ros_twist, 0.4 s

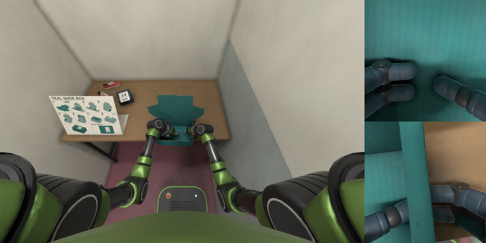R 550 -77 12, 41 -6 -91, -7 -100 3, 5, tips 0 -11 127, 12 10 129, -12 10 129. L 527 90 3, 21 -1 -98, -5 -100 0, 18, tips 0 18 127, 12 -17 130, -12 -18 128. Base. Head 0 57. Camera 98 0 858, 54 0 -84, 0 -100 0

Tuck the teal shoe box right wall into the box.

right_twist: {linear: {x: 0.000, y: 0.000, z: 0.000}, angular: {x: 0.00, y: 0.00, z: 0.00}}
right_gripper: {position: 0.000}
right_thumb: {thumb_x: 0.000, thumb_y: -0.004, thumb_z: 0.002}
right_index: {index_x: 0.000, index_y: 0.003, index_z: 0.000}
right_middle: {middle_x: 0.000, middle_y: 0.002, middle_z: 0.003}
left_twist: {linear: {x: 0.000, y: 0.000, z: 0.000}, angular: {x: 0.00, y: 0.00, z: 0.00}}
left_gripper: {position: 0.020}
left_thumb: {thumb_x: 0.000, thumb_y: 0.000, thumb_z: 0.000}
left_index: {index_x: 0.000, index_y: 0.000, index_z: 0.000}
left_middle: {middle_x: 0.000, middle_y: 0.000, middle_z: 0.000}
cmd_vel: {linear: {x: 0.000, y: 0.000}, angular: {z: 0.000}}
head: {pan: 0.00, tilt: 0.00}
